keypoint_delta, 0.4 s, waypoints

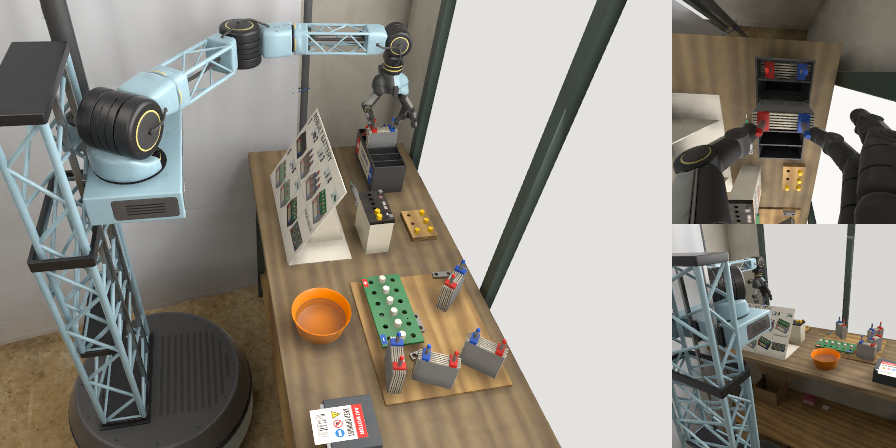R 240 955 1549, 1 100 0, 98 -1 21, 66, tips 0 -47 176, 30 95 176, 0 43 178, -30 95 176. Base. Camera 1168, 5 68 73, 100 -8 0

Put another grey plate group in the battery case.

R499555500515499502487499496t500526494i500500500m500463488r500500500 B500500500
